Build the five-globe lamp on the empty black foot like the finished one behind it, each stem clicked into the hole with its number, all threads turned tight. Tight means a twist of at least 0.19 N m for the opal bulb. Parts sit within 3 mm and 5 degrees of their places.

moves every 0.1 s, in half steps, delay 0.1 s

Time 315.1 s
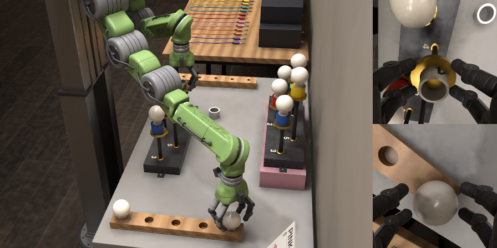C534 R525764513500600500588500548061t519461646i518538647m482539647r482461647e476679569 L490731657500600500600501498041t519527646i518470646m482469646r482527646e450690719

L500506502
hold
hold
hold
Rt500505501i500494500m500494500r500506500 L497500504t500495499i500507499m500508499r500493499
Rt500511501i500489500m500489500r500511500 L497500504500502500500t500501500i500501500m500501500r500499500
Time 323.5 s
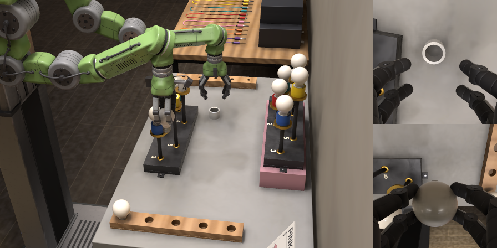C534 R478711575500600499484499401036t519474646i518526646m482526646r482474646e405672584 L522752676499600500600501497058t518537646i518463647m482464647r482536646e445686681

R500478549 L487522504500464498500i500505500m500506500r500495500
R502466569502498500500 L488532508500440498500t500498500i500502500m500502500r500498500
R508458585502492500500 L492536509500420500500t500498500i500503500m500503500r500497500
R513458591500472500500 L498538510500416500500t500499500i500501500m500499500r500499500
R515460592500452500500 L505536509500424500500m500500499
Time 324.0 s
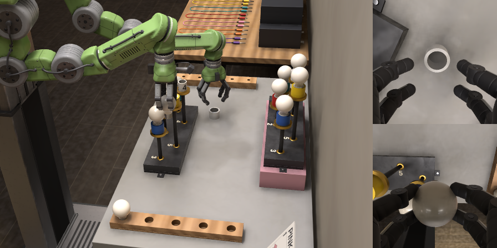C534 R479704589500600500487500401036t518474646i518526646m482526646r482474646e407667588 L520759678500600500592500538051t518534646i518467647m482467647r482533646e444687682

R513470591502444500500 L503534505500444498500m500499500
R509484589502448500500 L500528502500464498500
R501496575502464498500 L498514500
R498504557502482498500 L498502500500496500500
R497512532 Lm500501500
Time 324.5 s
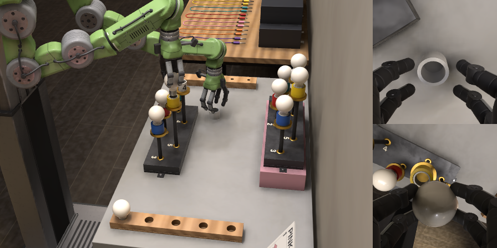C534 R483698614500600499530500405036t518474646i518526646m482526646r482474646e411660597 L522767679500600500566500575050t518533647i518467647m482466647r482533646e446687682

R498514512e507522505 Le504496499
R498510502
R498504500
hold
hold
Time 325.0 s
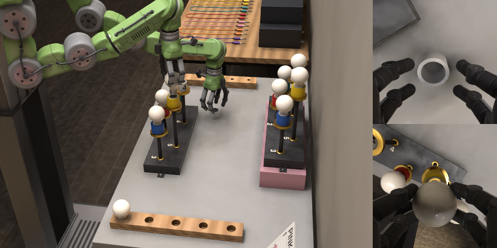C534 R483701618500600500532500405036t518474646i518526646m482526646r482474646e412664599 L521767679500600500566500575050t518533647i518467647m482467647r482533646e446687682

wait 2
R496498497 L496496499
L496496497
R496498497 L496498497
R496498497
hold
